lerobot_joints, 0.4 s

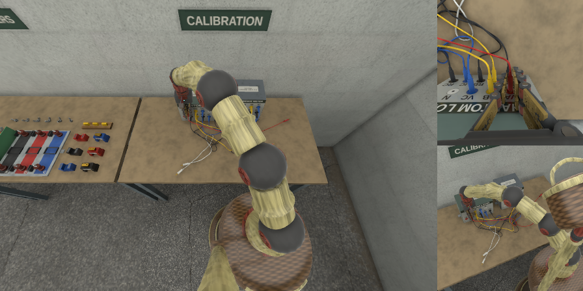R joints -25 43 22 61 0 54 28, 702 311 117, 0 0 -100, 6 100 0, 10. Torso joints 273. Base. Camera 40 190 925, 47 -5 -88, -10 -100 0
{"j1.pos": -24.7, "j2.pos": 43.1, "j3.pos": 21.8, "j4.pos": 60.5, "j5.pos": 0.2, "j6.pos": 53.9, "j7.pos": 28.2, "grip.pos": 8, "t1.pos": 272.9, "forward.pos": 0.0, "left.pos": 0.0, "turn_left.pos": 0.0}

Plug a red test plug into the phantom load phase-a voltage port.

{"j1.pos": -24.3, "j2.pos": 44.4, "j3.pos": 21.1, "j4.pos": 58.8, "j5.pos": -0.2, "j6.pos": 53.9, "j7.pos": 28.2, "grip.pos": 0, "t1.pos": 272.9, "forward.pos": 0.1, "left.pos": 0.0, "turn_left.pos": 0.0}
